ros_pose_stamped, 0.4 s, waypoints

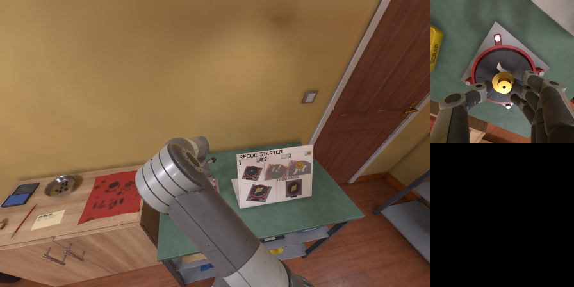R 521 317 94, -1 1 -100, -69 -72 0, 39, tips 0 -32 175, 30 30 178, 0 30 178, -30 30 178. Base. Camera 23 169 851, 74 10 -66, 14 -99 0
pose: {position: {x: 0.5212, y: 0.3168, z: 0.0940}, orientation: {x: -0.927, y: 0.374, z: 0.004, w: 0.001}}
gripper: {position: 0.0389}
thumb: {thumb_x: 0.0000, thumb_y: -0.0320, thumb_z: 0.1755}
index: {index_x: 0.0303, index_y: 0.0297, index_z: 0.1782}
middle: {middle_x: 0.0000, middle_y: 0.0302, middle_z: 0.1778}
ring: {ring_x: -0.0303, ring_y: 0.0301, ring_z: 0.1780}
base: {forward: 0.0000, left: 0.0000, turn_left: 0.000}

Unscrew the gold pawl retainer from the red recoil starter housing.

pose: {position: {x: 0.5212, y: 0.3172, z: 0.0936}, orientation: {x: -0.938, y: 0.346, z: 0.004, w: 0.001}}
gripper: {position: 0.0183}
thumb: {thumb_x: 0.0000, thumb_y: -0.0201, thumb_z: 0.1755}
index: {index_x: 0.0303, index_y: 0.0185, index_z: 0.1783}
middle: {middle_x: 0.0000, middle_y: 0.0235, middle_z: 0.1779}
ring: {ring_x: -0.0303, ring_y: 0.0189, ring_z: 0.1781}
base: {forward: 0.0001, left: 0.0000, turn_left: 0.000}
